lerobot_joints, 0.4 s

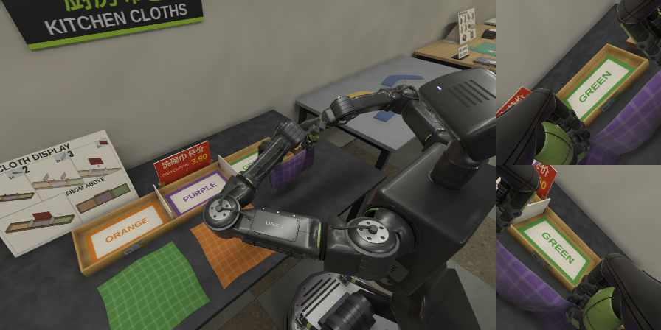R joints 96 37 -84 118 -115 82 -110, 466 -72 176, -1 1 -100, 98 21 -1, 0, tips 16 30 123, 20 45 124, 4 45 124, -12 46 122, -28 49 109. L joints 82 38 -68 120 58 -93 64, 465 92 174, 0 0 -100, -98 18 0, 0, tips 15 -32 123, 21 -45 124, 4 -44 124, -12 -47 122, -27 -49 110. Torso joints 351. Base. Camera -22 559 764, 61 -44 -66, -60 -80 -2
{"right_j1.pos": 96.1, "right_j2.pos": 37.1, "right_j3.pos": -84.4, "right_j4.pos": 117.7, "right_j5.pos": -115.4, "right_j6.pos": 82.2, "right_j7.pos": -110.0, "right_grip.pos": 0, "right_thumb_x.pos": 15.7, "right_thumb_y.pos": 29.8, "right_thumb_z.pos": 123.2, "right_index_x.pos": 20.4, "right_index_y.pos": 44.5, "right_index_z.pos": 123.5, "right_middle_x.pos": 3.7, "right_middle_y.pos": 45.4, "right_middle_z.pos": 124.4, "right_ring_x.pos": -12.4, "right_ring_y.pos": 46.5, "right_ring_z.pos": 122.1, "right_little_x.pos": -27.7, "right_little_y.pos": 49.1, "right_little_z.pos": 109.0, "left_j1.pos": 81.9, "left_j2.pos": 37.6, "left_j3.pos": -68.1, "left_j4.pos": 119.6, "left_j5.pos": 58.2, "left_j6.pos": -93.2, "left_j7.pos": 64.3, "left_grip.pos": 0, "left_thumb_x.pos": 15.2, "left_thumb_y.pos": -31.9, "left_thumb_z.pos": 123.0, "left_index_x.pos": 21.4, "left_index_y.pos": -44.7, "left_index_z.pos": 123.6, "left_middle_x.pos": 4.3, "left_middle_y.pos": -43.7, "left_middle_z.pos": 123.6, "left_ring_x.pos": -12.2, "left_ring_y.pos": -47.1, "left_ring_z.pos": 121.9, "left_little_x.pos": -27.4, "left_little_y.pos": -49.1, "left_little_z.pos": 109.5, "t1.pos": 351.1, "forward.pos": 0.0, "left.pos": 0.0, "turn_left.pos": 0.0}

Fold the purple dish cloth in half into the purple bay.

{"right_j1.pos": 97.3, "right_j2.pos": 35.8, "right_j3.pos": -83.5, "right_j4.pos": 112.6, "right_j5.pos": -113.6, "right_j6.pos": 81.6, "right_j7.pos": -113.9, "right_grip.pos": 0, "right_thumb_x.pos": 16.3, "right_thumb_y.pos": 37.0, "right_thumb_z.pos": 121.6, "right_index_x.pos": 19.8, "right_index_y.pos": 40.9, "right_index_z.pos": 122.1, "right_middle_x.pos": 4.2, "right_middle_y.pos": 43.9, "right_middle_z.pos": 124.0, "right_ring_x.pos": -12.4, "right_ring_y.pos": 46.4, "right_ring_z.pos": 122.1, "right_little_x.pos": -28.0, "right_little_y.pos": 49.1, "right_little_z.pos": 108.8, "left_j1.pos": 83.8, "left_j2.pos": 36.4, "left_j3.pos": -67.5, "left_j4.pos": 114.4, "left_j5.pos": 59.7, "left_j6.pos": -92.3, "left_j7.pos": 60.8, "left_grip.pos": 0, "left_thumb_x.pos": 16.1, "left_thumb_y.pos": -38.3, "left_thumb_z.pos": 121.3, "left_index_x.pos": 20.3, "left_index_y.pos": -40.7, "left_index_z.pos": 122.5, "left_middle_x.pos": 4.2, "left_middle_y.pos": -43.8, "left_middle_z.pos": 123.6, "left_ring_x.pos": -12.2, "left_ring_y.pos": -47.6, "left_ring_z.pos": 121.5, "left_little_x.pos": -27.4, "left_little_y.pos": -49.4, "left_little_z.pos": 109.5, "t1.pos": 356.0, "forward.pos": 0.0, "left.pos": 0.0, "turn_left.pos": 0.0}
